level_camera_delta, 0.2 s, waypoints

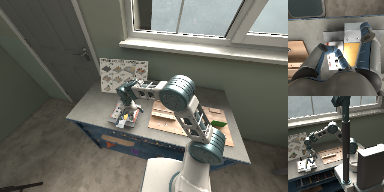R -98 659 397, 0 100 0, -48 0 88, 0, tips 0 -7 156, 97 0 156, 0 6 157, -98 0 156. Base. Camera 727, 0 74 67, 100 0 0

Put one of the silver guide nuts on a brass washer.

R500501500t500505496i513500492m500490492r486500492 B500500500
